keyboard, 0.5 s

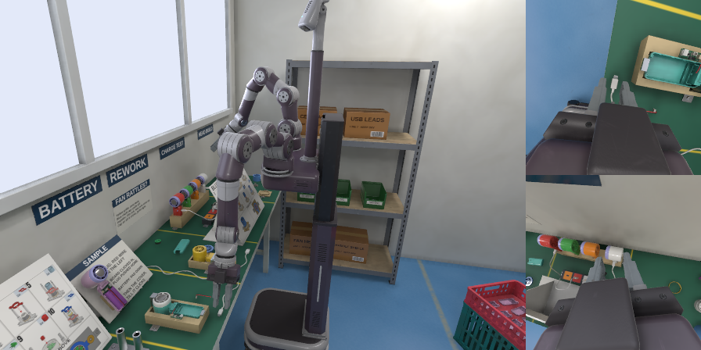R -272 428 1648, -70 71 -11, -15 0 99, 36. L -120 707 766, -6 94 -33, -98 0 19, 27. Base. Camera 744, 1 33 94, 100 -2 0

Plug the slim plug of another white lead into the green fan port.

L> a3 f9 w1
